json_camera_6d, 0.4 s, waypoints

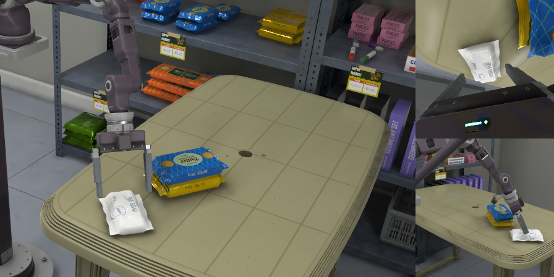R -204 126 1481, 6 100 4, 94 -7 33, 110. Camera 900, 10 -87 -48
{"arm": {"position": [-0.204, 0.126, 1.481], "rotation": [-0.332, -0.017, 0.943, 0.941, -0.075, 0.330], "gripper": 0.110}}

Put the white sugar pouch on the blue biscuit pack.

{"arm": {"position": [-0.202, 0.162, 1.486], "rotation": [-0.333, -0.018, 0.943, 0.941, -0.075, 0.331], "gripper": 0.110}}
